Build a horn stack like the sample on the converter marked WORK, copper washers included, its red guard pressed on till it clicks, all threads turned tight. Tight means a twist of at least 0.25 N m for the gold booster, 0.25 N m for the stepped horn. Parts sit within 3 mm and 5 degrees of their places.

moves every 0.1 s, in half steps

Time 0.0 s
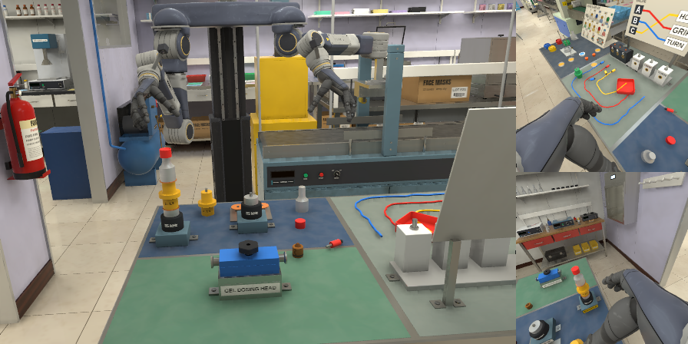C518 R430551547557572462443502418096t515488623i521606624m504606625r487607622l472604602e425579631 L552555568472588462405481526096t515512623i521394624m504394625r487393622l472396602e602509641

R499500502 L499498502
B502504499
B507516496
R502498501 B514530493
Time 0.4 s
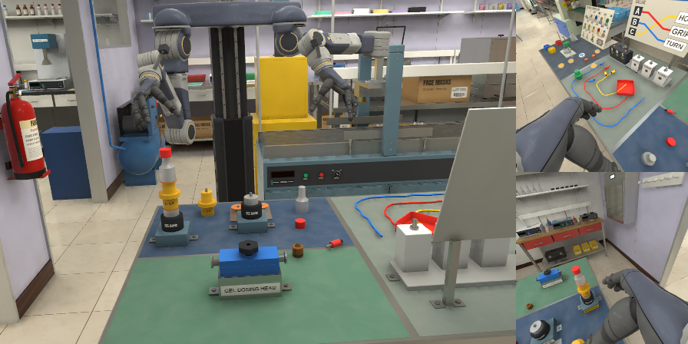C518 R430551547558572461442502418096t515488623i521606624m504606625r487607622l472604602e428579631 L553555567472588462405481527096t515512623i521394624m504394625r487393622l472396602e605509639

B519541491
B522547490
B522547489
B520541490
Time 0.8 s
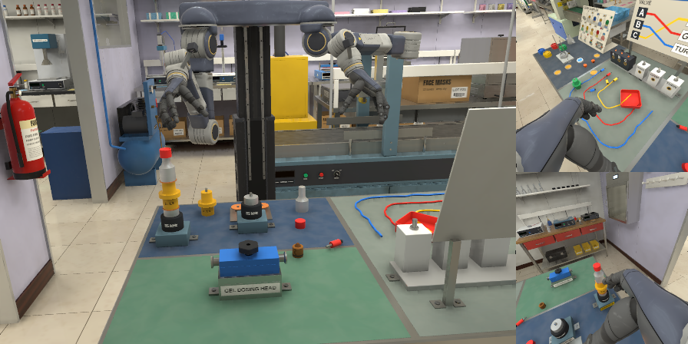C518 R453551542555573460440502420096t515488623i521606624m504606625r487607622l472604602e447579626 L576556557470588464407480530096t515512623i521394624m504394625r487393622l472396602e626509630

B515531493
B508517496
hold
hold
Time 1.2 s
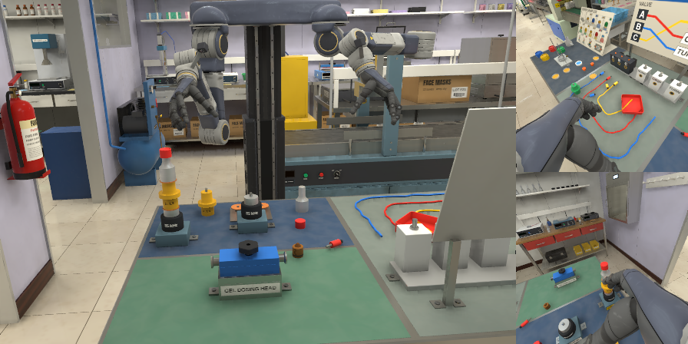C518 R457551541555573459439502421096t515488623i521606624m504606625r487607622l472604602e457579625 L581555555470588464407481531096t515512623i521394624m504394625r487393622l472396602e634509624

hold
hold
L508504499
hold
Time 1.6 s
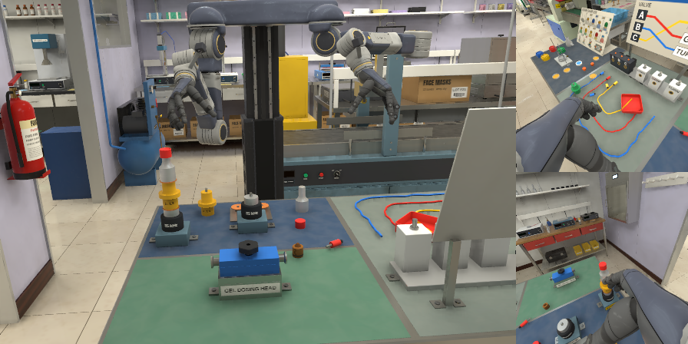C518 R457551541555572459439502421096t515488623i521606624m504606625r487607622l472604602e456579624 L580555555470588464407481531096t515512623i521394624m504394625r487393622l472396602e634509625

hold
hold
hold
Lm500501500
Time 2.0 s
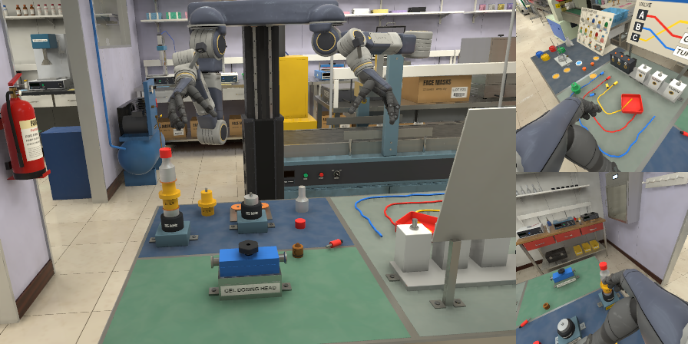C518 R457551541555572459439502421096t515488623i521606624m504606625r487607622l472604602e456579624 L580555555470588464407481531096t515512623i521394624m504394625r487393622l472396602e634509625

Li498500500m500515500r500508501l500501501
Li496500500m500547485r500538496l502520507
Li495500500m501554465r502562471l505552498
Lm502539454r503552451l507561471
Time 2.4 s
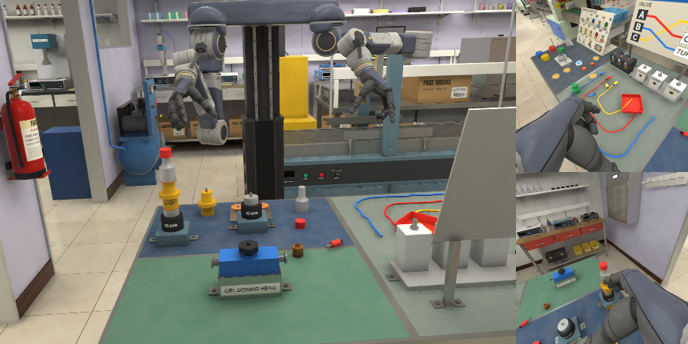C518 R457551541555572459439502421096t515488623i521606624m504606625r487607622l472604602e456579624 L580555555470588464407481531076t515512623i517395624m505448599r488449604l475437606e634509625

Li498500500m502516466r503524452l505539452
Lr501504474l502512465
Ll500499484
Lr500500498
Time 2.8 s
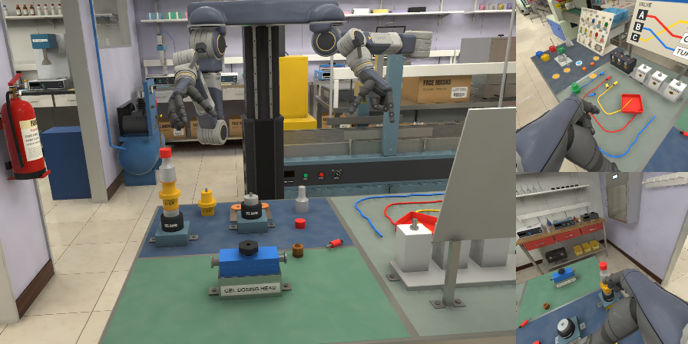C518 R457551541555572459439502421096t515488623i521606624m504606625r487607622l472604602e456579624 L580555555470588464407481531072t515512623i515395624m506456575r490460567l478461562e634509625

L487504500500506497500t500492501i500508501m500500499l500499497
L467510497499516494500t500488501i500511501
L449516493498526493500t500487501i500513501
L438522492499532492500t500489497i500514491e484498449
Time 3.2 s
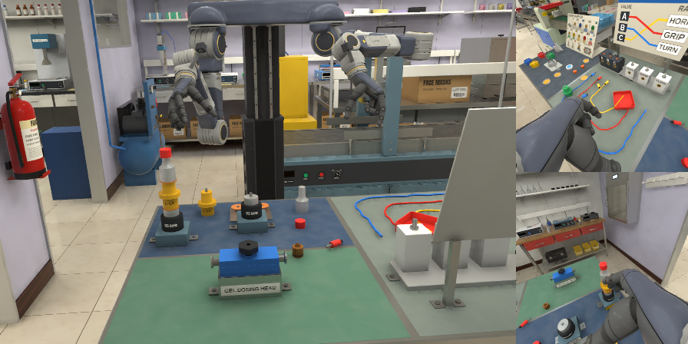C518 R457551541555572459439502421096t515488623i521606624m504606625r487607622l472604602e456579624 L572559554468589468412485544052t515499624i515409625m506456574r490460566l478461560e633510620

L431522491499534489500t500489490i500507495
L431522491499536489500t500495493i500504492
L431524491497536490500t500498495i500501496
L431524491497534490500t500498499i500502499e470504441
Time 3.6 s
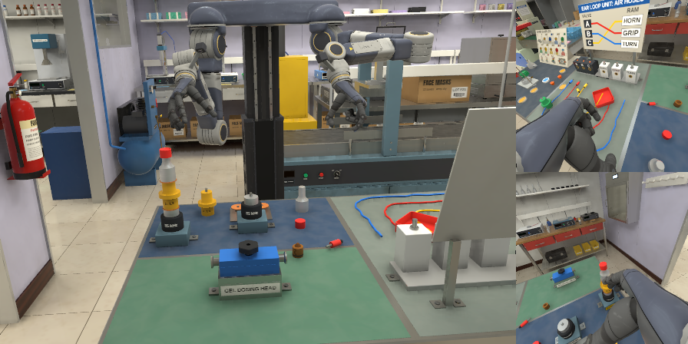C518 R457551541555572459439502421096t515488623i521606624m504606625r487607622l472604602e456579624 L557564551468592475426492567039t515491616i515417616m506456574r490460566l478461560e628511607

L431522491500536490500t498499498i499500499e467496441
L431522491499536489500t499499498e465502444
L429524493497534490500t500500498i500500498e459504445
L431522491497534490500e461502449
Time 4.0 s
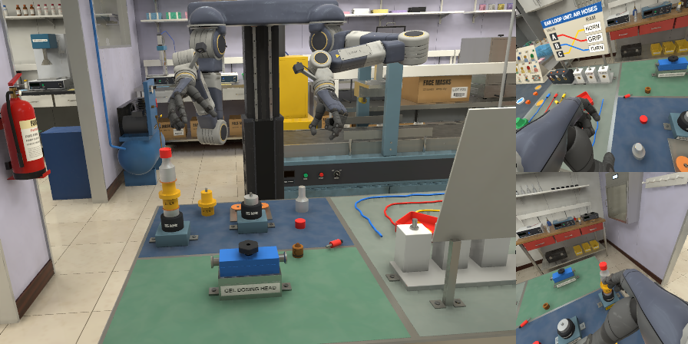C518 R457551541555572459439502421096t515488623i521606624m504606625r487607622l472604602e456579625 L542570549470594483446498584038t515489614i515417615m506456574r490460566l478461560e620511594

L432522493499536489500e460504454
L432524493500536490500e456500456
L431522491499534492500e455498457
L431522491497534490500
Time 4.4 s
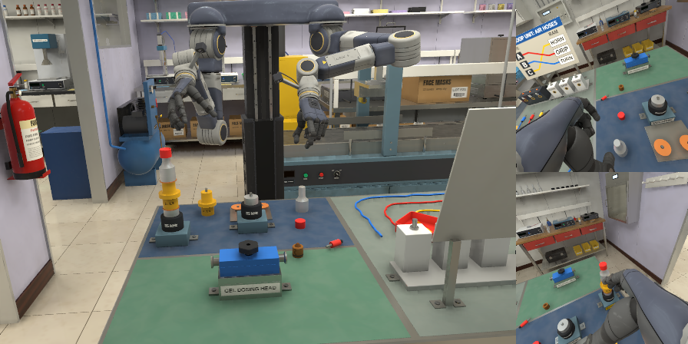C518 R457551541555572459439502421096t515488623i521606624m504606625r487607622l472604602e456579624 L527575547474596490471502596038t515489614i515417615m506456574r490460566l478461560e610511583

L432524493497536490500
L432522493497536490500e450500466
L432522493499534489500e446496465
L431524491499534489500e446498468
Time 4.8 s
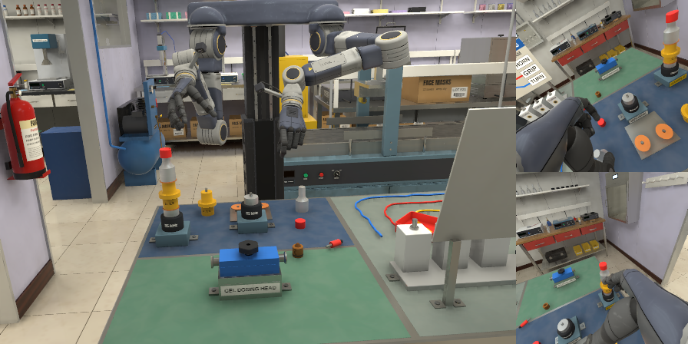C518 R457551541555572459439502421096t515488623i521606624m504606625r487607622l472604602e456579624 L511581545481598495498504600038t515489614i515417615m506456574r490460566l478461560e598511575

L429524493499536492500e445496473
L431522494499536492500
L432522493497534490500
L432524493497534490500
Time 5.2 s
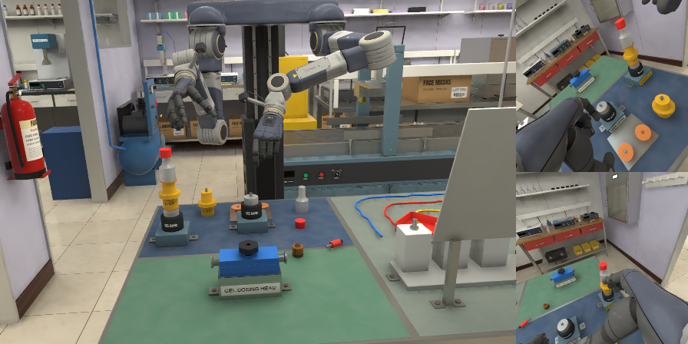C518 R457551541555572459439502421096t515488623i521606624m504606625r487607622l472604602e456579625 L496586543488599499526504597038t515489614i515417615m506456574r490460566l478461560e585511569

L437524494497536490500e442494483
L442528496497536490500
L451538495499532492500
L461554498501526493500
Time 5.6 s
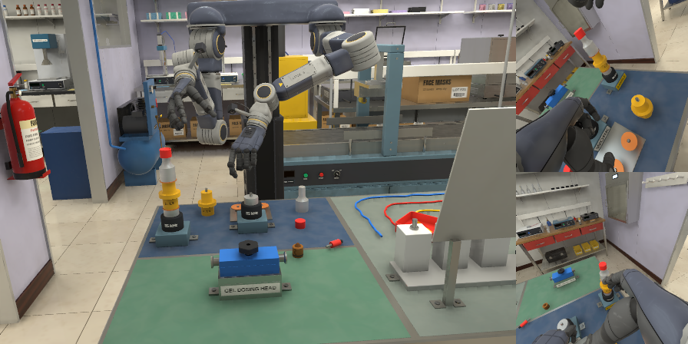C518 R457551541555572459439502421096t515488623i521606624m504606625r487607622l472604602e456579625 L484595541496600500550502587038t515489614i515417615m506456574r490460566l478461560e573511566

L474568500499522494500e463530499
L489580501498520496500e470538502
L497576500498516496500e481540505
L502558501500510497500e488532506
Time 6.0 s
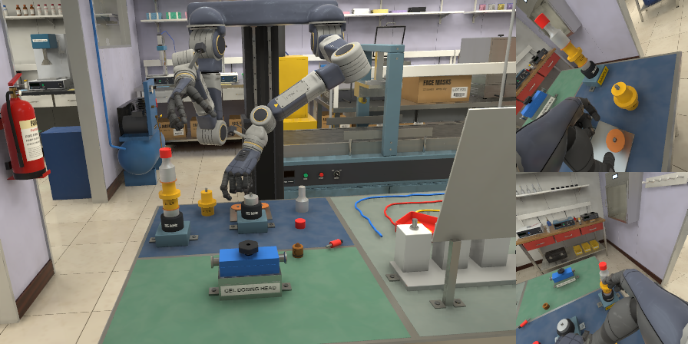C518 R457551541555572459439502421096t515488623i521606624m504606625r487607622l472604602e456579624 L481611541500600501562500579038t515489614i515417615m506456574r490460566l478461560e566519566

L503534502498506499500e492520504
hold
hold
L502498501
hold
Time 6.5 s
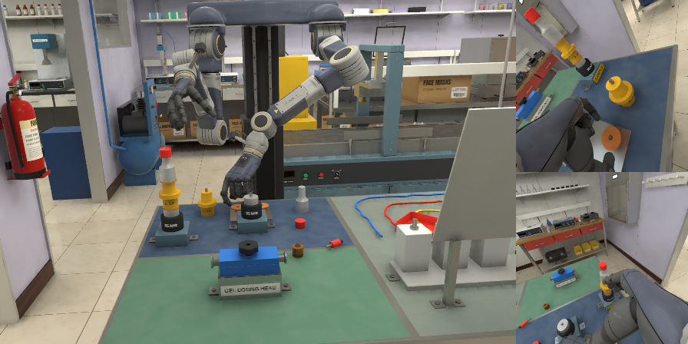C518 R457551541555572459439502421096t515488623i521606624m504606625r487607622l472604602e456579624 L481614541500600500563500578038t515489614i515417615m506456574r490460566l478461560e565522567

L500506503
L501522506
L502528507
L501524506
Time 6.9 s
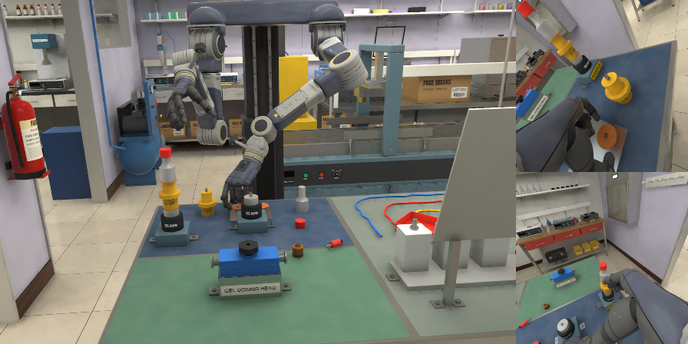C518 R457551541555572459439502421096t515488623i521606624m504606625r487607622l472604602e456579624 L481618541500600500563500578038t515489614i515417615m506456574r490460566l478461560e565525568

L500514503
hold
hold
Lt500498496i500504494
Lt501495493i501505493
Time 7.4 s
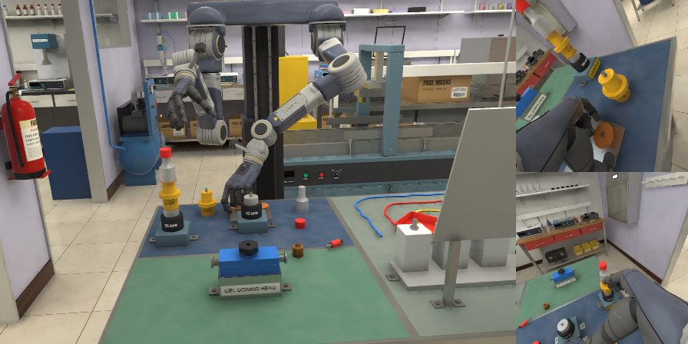C518 R457551541555572459439502421096t515488623i521606624m504606625r487607622l472604602e456579624 L481620541500600500563500578036t515488613i515418613m506456574r490460566l478461560e564526568

Li501505495
Lt501496496i501504498
Lt501495499i501504500
Lt501495500i501505500
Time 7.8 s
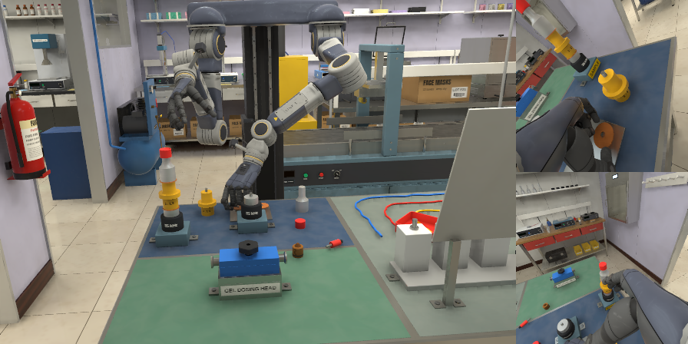C518 R457551541555572459439502421096t515488623i521606624m504606625r487607622l472604602e456579624 L481620541500600500563500578027t516482606i517425608m506456574r490460566l478461560e564526568

Lt500495500i500505500
Lt500497500i500505500
Lt500501500i500502500
Lt500500499i500503499m500500499r500500499l501500499
L503498502t500498499i501504498m500500497r500500497l501500497
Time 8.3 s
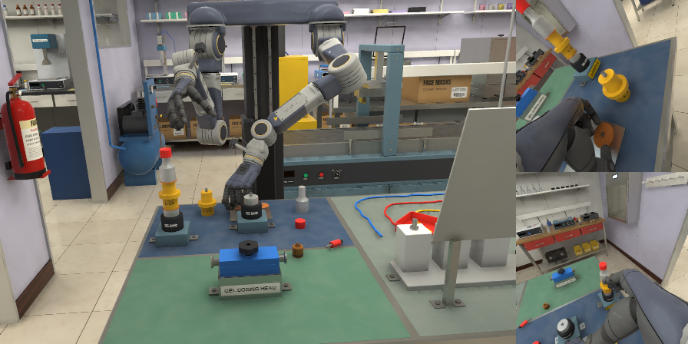C518 R457551541555572459439502421096t515488623i521606624m504606625r487607622l472604602e456579624 L481620541500600500563500578023t516480607i517429608m506456574r490460566l479461560e564526568

L503484502t500497499
L500466503500502500500t501495499i501505499m500500497r500500497l500500497e503470492
L500444500500506500500m500500497r500500497e507450488
L504430495500510500500m500500497r500500497l500500498e513436487
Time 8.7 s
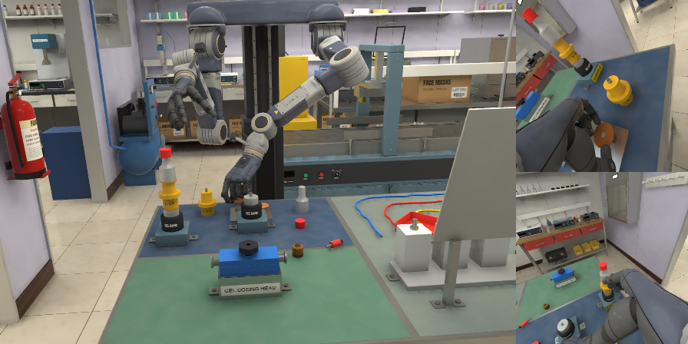C518 R457551541555572459439502421096t515488623i521606624m504606625r487607622l472604602e456579625 L481613541500600500565500576022t517480607i517429608m506456570r490460562l479460556e566520567

L512424471500514500500t500496499i501505498m500500497r500500497l500499498e516426490
L522430446500516500500e513418493
Re498500499 L531444425500514500500m500500497r500499498l500499498e512440497
L534458415502514501500e520478500
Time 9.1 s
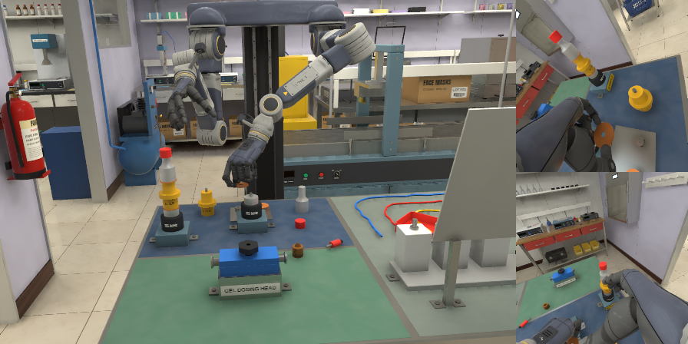C518 R457551541555572459439502421096t515488623i521606624m504606625r487607622l472604602e456580624 L486599530501600500572500569022t517480607i517429608m506456567r490460559l478459554e569505565

L530468417502514501500e523512503
L528478425500512500500m500499499r499499499l500500499
L519502454500508500500
L510524485500506500500
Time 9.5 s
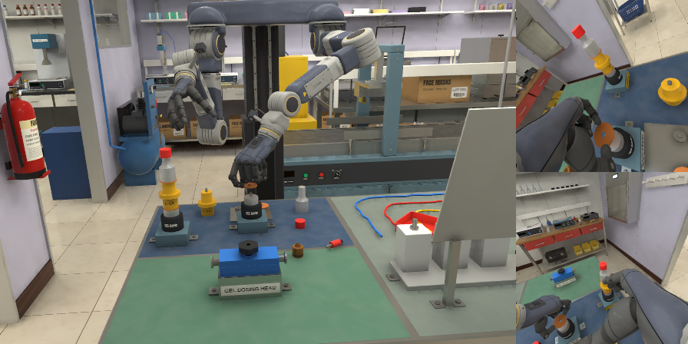C518 R457551541555572459439502421096t515488623i521606624m504606625r487607622l472604602e456579625 L491594515500600500577500563023t517480607i517429608m506456565r490459558l478459552e573510566

L502522501
L500508503497500500500
hold
hold
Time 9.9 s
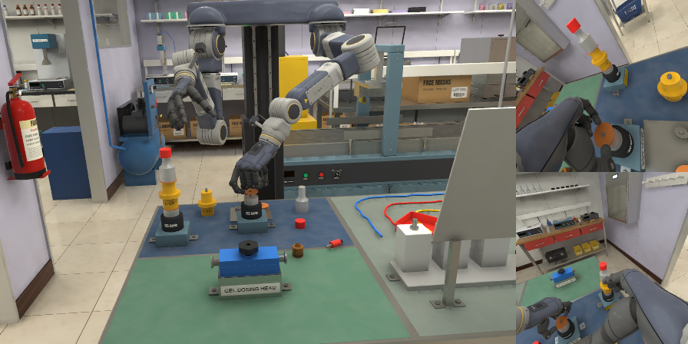C518 R457551541555572459439502421096t515488623i521606624m504606625r487607622l472604602e456579625 L491598514500600500579500562023t517480607i517429608m506455565r490459558l478459552e573513566

hold
hold
L501498506
L501496506
L502496504
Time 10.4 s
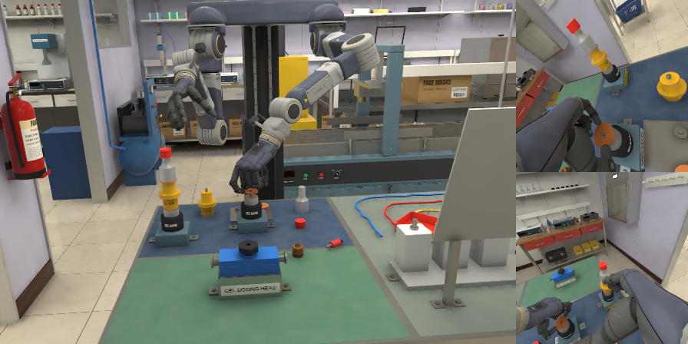C518 R457551541555572459439502421096t515488623i521606624m504606625r487607622l472604602e456579625 L491598514500600500579500562023t517480607i517429608m506455565r490459558l478459552e573513566

hold
hold
L502500504
L503502505
L502504504
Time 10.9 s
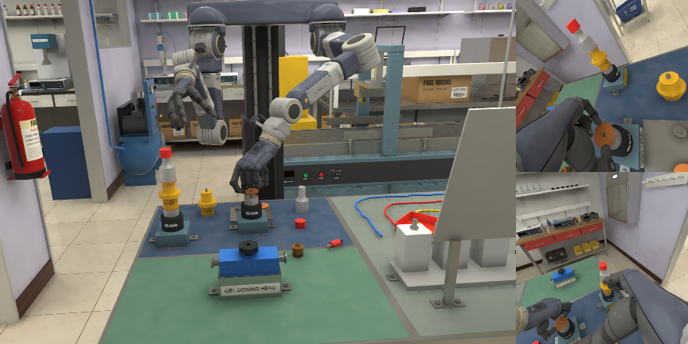C518 R457551541555572459439502421096t515488623i521606624m504606625r487607622l472604602e456579625 L492598514500600500579500562023t517480607i517429608m506455565r490459558l478459552e573513566

L502506504
L500506503
L500506503
L500504503
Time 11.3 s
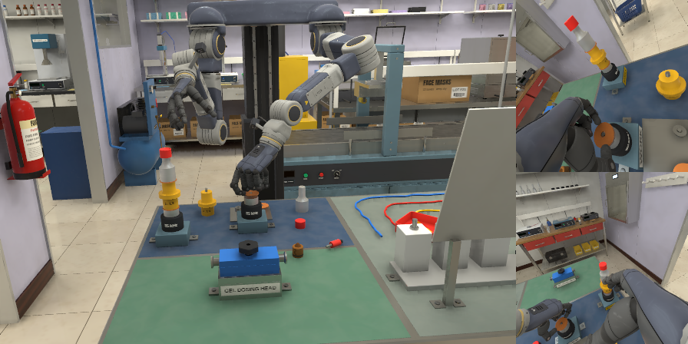C518 R457551541555572459439502421096t515488623i521606624m504606625r487607622l472604602e456579625 L492600514500600500578500562023t517480607i517429608m506455565r490459558l478459552e573514566

hold
hold
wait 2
Ri501500500r500492501l500499501
Ri502500500m501500500r500462496l502480507
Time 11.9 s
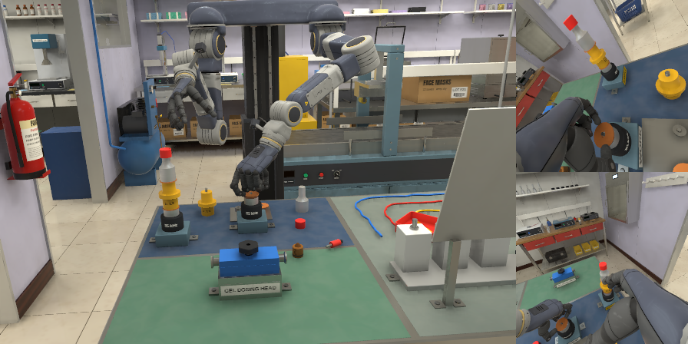C518 R457551541555572459439502421096t515488623i522605624m504606625r487600622l472603603e456579625 L492600514500600500578500562023t517480607i517429608m506455565r490459558l478459552e573514566

Rm502500500r502438471l505448498
Ri502500500m502500500r502448450l507439471
Rr503476452l505461452
Rl502488465
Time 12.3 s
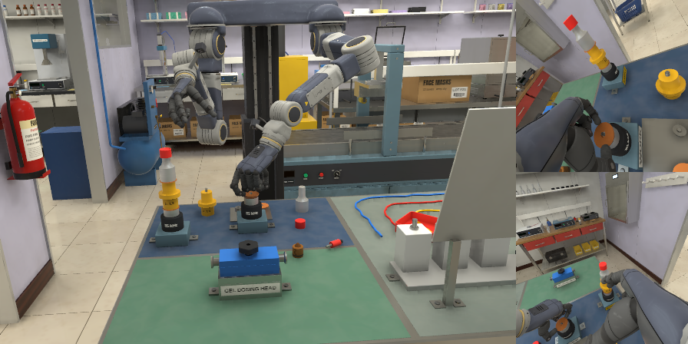C518 R457551541555572459439502421096t515488623i524605624m506606625r490540570l479538569e456579625 L492600514500600500579500562023t517480607i517429608m506455565r490459558l478459552e573514566

Rl500501484
hold
Rl500501497 L500500503t500491497i501510496m500500501r500499500l501500501
L500504503t500485495i502516493
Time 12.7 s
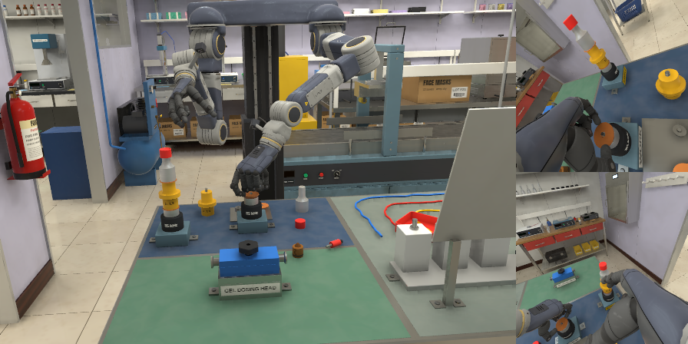C518 R457551541555572459439502421096t515488623i524605624m506606625r490540566l478539561e456579625 L492600514500600500578500562023t517480607i517429608m506455565r490458558l478459552e573514566

L502506504t500492498i501508497
Lt501500500i501500500m500500499r500501500l500500499
Lt500502500i500498500
Lt499503500i500497500
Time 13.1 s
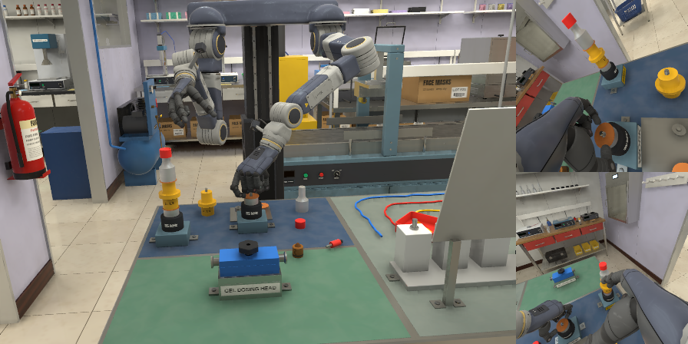C518 R457551541555572459439502421096t515488623i524605624m506606625r490540566l478539560e456579625 L492601515500600500579500562024t516481607i517428608m506455564r490459558l478459552e573515566

Lt499506501i499493500m500500501r500500501l500500501
Lt499506502i498492502m500501505r500500502l500500503
Lm500501507l500501503
Lm500501507r500500504
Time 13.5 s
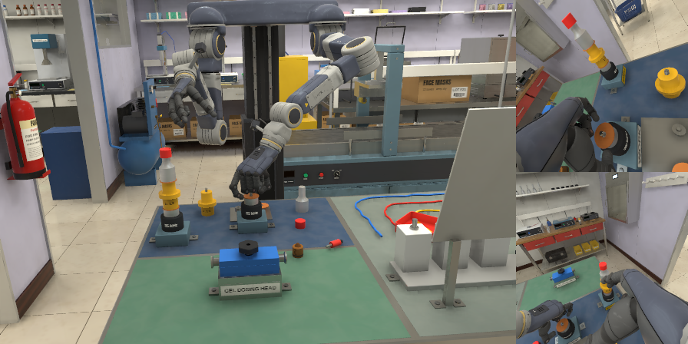C518 R457551541555572459439502421096t515488623i524605624m506606625r490540566l478539560e456579625 L492601515500600500579500562034t515487609i515420610m506456569r490459560l478460555e573515566

R502504501498492503500t500508501i500489501m500492500 L500492503r500500504l501502503
R502514501497480510500t500512501i500485501m500488500 L500480503m500500503l501501503e500486497
R502522501496472515500t500513501i500487500m500488500 L502468501496494502500r500500502e502462497
R502524501495470513500t500512500i500489500m500488500 L503460502491484505500r500500502l500500502e501444496
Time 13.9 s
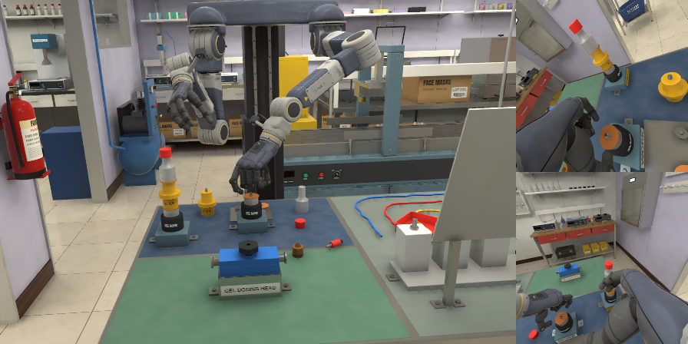C518 R457555541556576466452496412075t515501624i524590625m506593625r490540566l478539560e457579626 L492596514499600497576502565034t515487609i515419610m506457574r490459564l479461558e573511566

R502524501495470513500t500513500i500489500m500488500e503498505 L505460507487476507500e508452499
R502522501496470515500t500511500i500495500m500488500 L507464511487474507500e522480502
R503522500496472515500t500505500i500495500m500495500e496500492 L514466511485476509500r500501501e535504507
R503522500495470513500t500503500m500496500e499498494 L533470513485478509500e553516513
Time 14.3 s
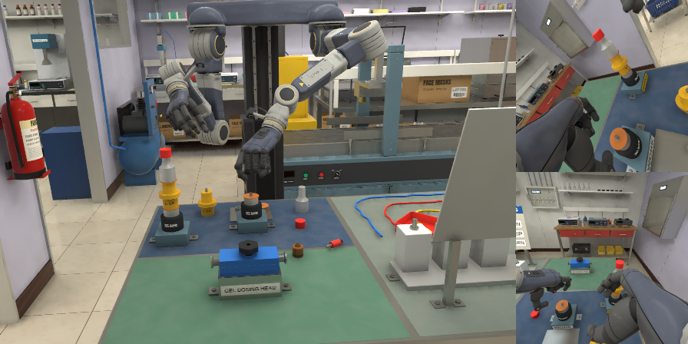C518 R457561541554581476474489404054t515512624i524581625m506581625r490540566l478539560e457580626 L494588516495599486563514576034t515487609i515419610m506457574r490460566l478461559e578505567

R503524500495468513500t500505500i500496500r500501499l501500499 L555474520487478507500
R504524501496468515500t500499500i500499500m500499500l501500500 L577474528487478507500
R504524501495470516500t500501500m500499500 L591474533484476508500e597538548
R504524501495468516500t500499500i500501500 L594474535484474508500e591538556
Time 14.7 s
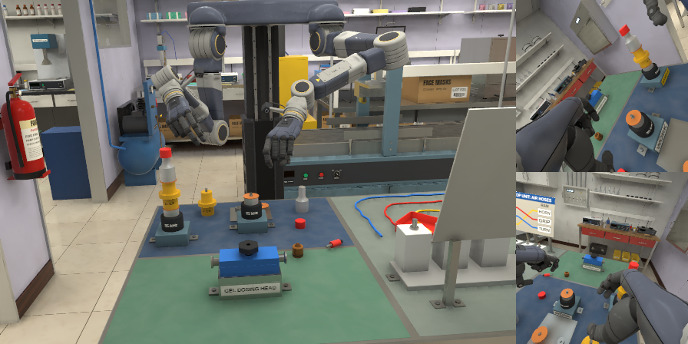C518 R458567540549586486500483401050t515514624i524579625m506580625r490541566l479539560e457579625 L512582521492596474547527584034t515487609i515419610m506457574r490460566l478461559e597512575

R504524501496468515500 L596474537484472508500e585538564
R502524501496468515500 L597474535484472508500e583534572
R502524501495468516500 L597474535484474508500e574530578
R503524500495470516500 L594476535484474508500e567528583
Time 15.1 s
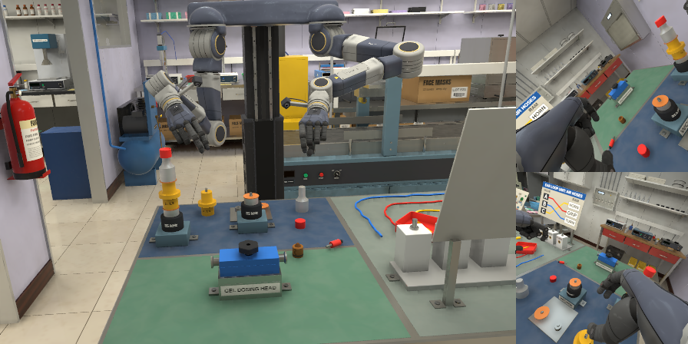C518 R458572540541591494527482405050t515514624i524579625m506579625r490541566l479539560e455579621 L533576528493591460527541587034t515487609i515419610m506457574r490460566l478461559e616519591

R503526500495470513500 L594478535485474506500e558528588
R503526502495468513500 L589478532487474507500e551520588
R502524501495468516500 L578482530488478506500e540512579
R503524500496468515500 L556488523492484504500
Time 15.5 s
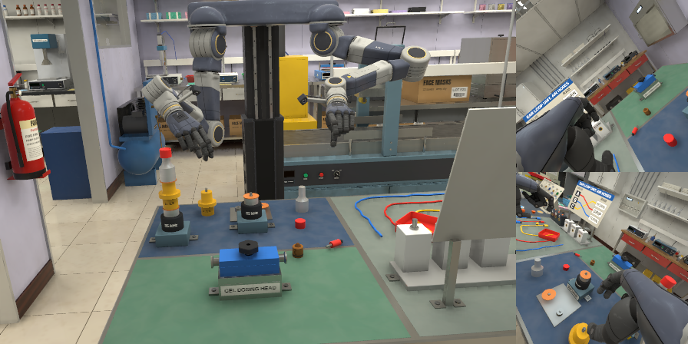C518 R458578540531595499551483416050t515514624i524579625m506579625r490541566l479539560e453579618 L551571534496586450509551586034t515487609i515419610m506457574r490460566l478461559e627524610

R503526500496468515500 L536490513493490502500
R502526501496468515500 L516496505497494500500
R502524501495468516500
R502526501495468516500
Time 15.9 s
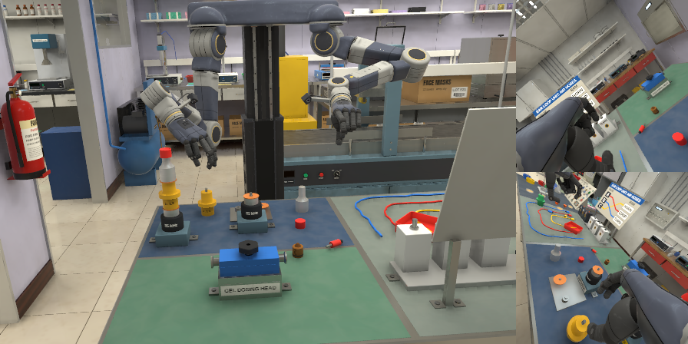C518 R458584540519598502572487432050t515514624i524579625m506579625r490541566l479539560e451578615 L554570535497585448505552585034t515487609i515419610m506457574r490460566l478461559e629525615

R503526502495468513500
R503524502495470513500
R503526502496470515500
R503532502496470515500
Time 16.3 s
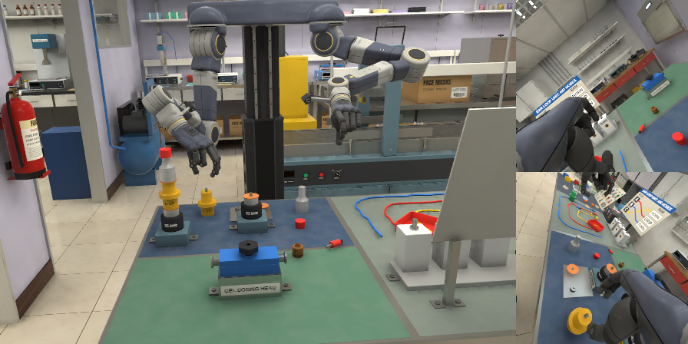C518 R459591540508600502587494451050t515514624i524579625m506579625r490541566l479539560e450578612 L554570535497585448505552585034t515487609i515419610m506457574r490460566l478461559e629525615

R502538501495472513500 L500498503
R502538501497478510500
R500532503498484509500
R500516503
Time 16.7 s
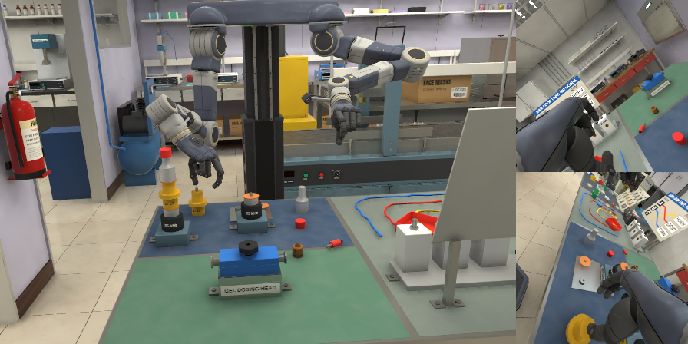C518 R459598540500600500594500466050t515514624i524579625m506579625r490541566l479539560e450578612 L555570535497585448505552585034t515487609i515419610m506457574r490460566l478461559e629525616

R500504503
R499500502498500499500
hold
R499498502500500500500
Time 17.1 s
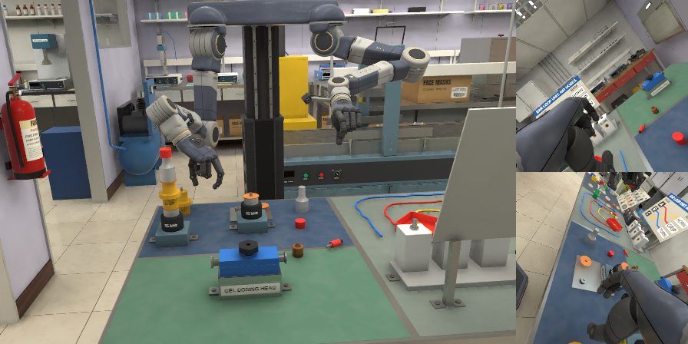C518 R459599540500600500594500466050t515514624i524579625m506579625r490541566l479539560e450578613 L555570535497585448505552585034t515487609i515419610m506457574r490460566l478461559e629525616

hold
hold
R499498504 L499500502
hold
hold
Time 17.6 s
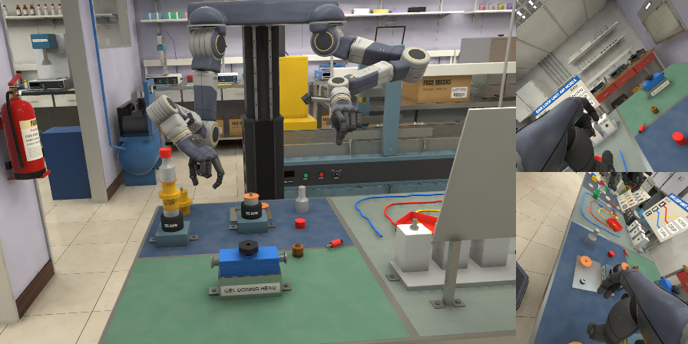C518 R459598541500600500594500466050t515514624i524579625m506579625r490541566l479539560e450578613 L555570535497585448505552585034t515487609i515419610m506457574r490460566l478461559e629525615

R478498506
R454498510
R437500512
R429500513
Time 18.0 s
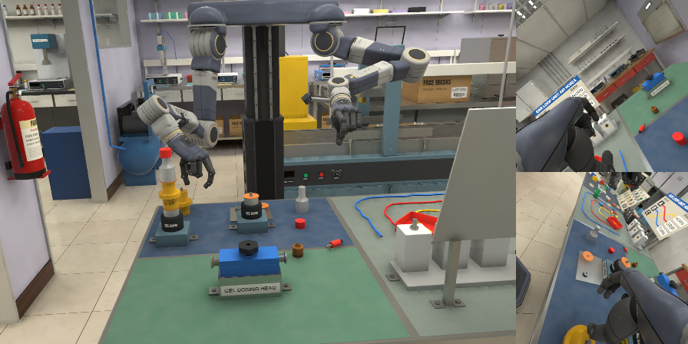C518 R450598542500600500594500466050t515514624i524579625m506579625r490541566l479539560e449578612 L555570535497585448505552585034t515487609i515419610m506457574r490460566l478461559e629525615

R439498510
R458498508
R478498506 L499498502
hold
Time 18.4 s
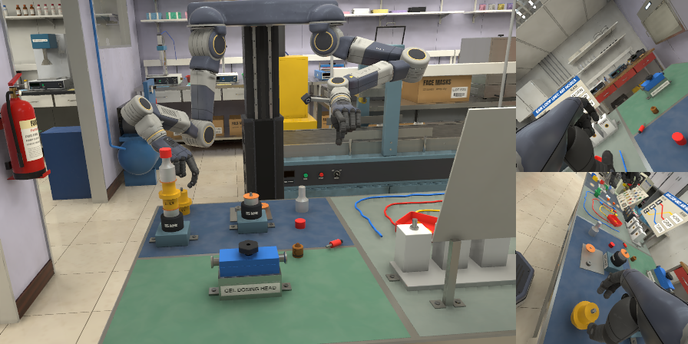C518 R440598543500600500594500466050t515514624i524579625m506579625r490541566l479539560e446577610 L554570535497585448505552585034t515487609i515419610m506457574r490460566l478461559e629525615

hold
hold
R502516501t500504500i500498500m500498500
R502532501t501514498i499493499m500493498r500500499l500500498
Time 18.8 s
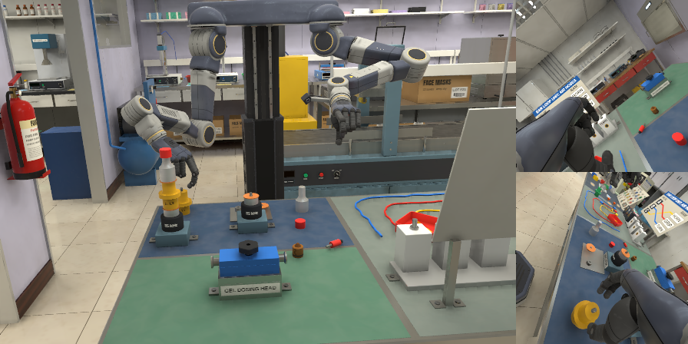C518 R440600543500600500594500466049t515515624i524579625m506579625r490541566l479539560e446577610 L554570535497585448505552585034t515487609i515419610m506457574r490460566l478461559e629525615

R500538503t500505500i500497500m500497500r500499500l500499500
R499534502t501514498i499492499m500492499r500500498l500500498
R499526502t499494501i500502501m500502501r500500501l500500501
R500516503i500503500
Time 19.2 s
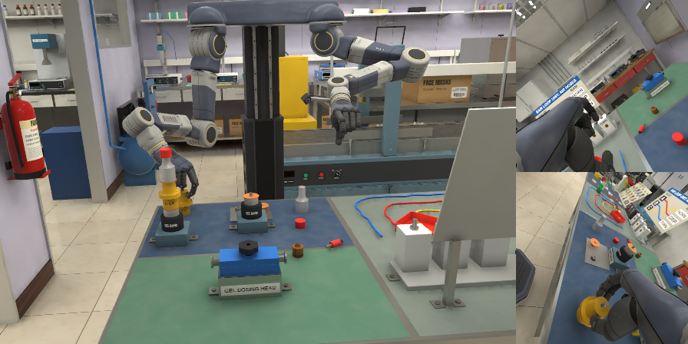C518 R440607543500600500594500466032t516525624i523572625m506572625r490540565l479539558e448578612 L554570535497585448505552585034t515487609i515419610m506457574r490460566l478461559e629525615

R500508503t499490501
Rt500496500
Rt500499500
Rt500506500i500496500m500496500
